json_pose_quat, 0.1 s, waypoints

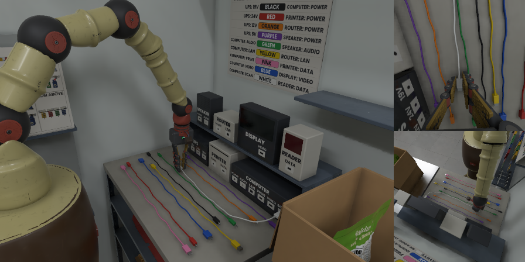R 622 211 21, 0 7 -100, -99 12 1, 16. Base. Camera 85 -756 660, 50 77 -40, 84 -54 0
{"arm": {"position": [0.622, 0.211, 0.021], "rotation": [0.020, -0.665, 0.746, 0.026], "gripper": 0.016}, "base": [0.000, 0.000, 0.000]}

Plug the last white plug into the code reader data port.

{"arm": {"position": [0.609, 0.206, 0.042], "rotation": [0.026, -0.667, 0.744, 0.025], "gripper": 0.008}}
